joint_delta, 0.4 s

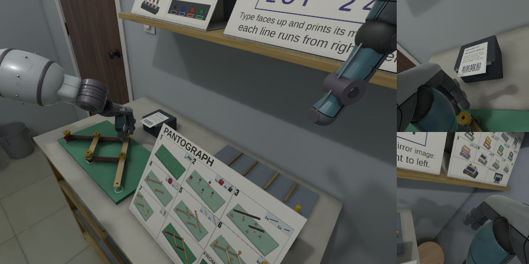R joints 149 38 -81 117 -92 115 -78, 590 -99 522, 0 -1 -100, 87 -50 0, 119, tips 21 -14 152, 30 130 154, 6 130 155. L joints 85 101 -79 124 44 -61 88, 513 617 69, 1 -2 -100, -69 -72 1, 28, tips 22 -34 153, 33 -82 154, 9 -82 154. Torso joints 435. Base. Camera 334 -136 609, 48 66 -58, 83 -56 6

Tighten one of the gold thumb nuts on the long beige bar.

R501501501502502501502500t500500500 L503432527493520269730501t500500500i500500500m500500500 B500500500
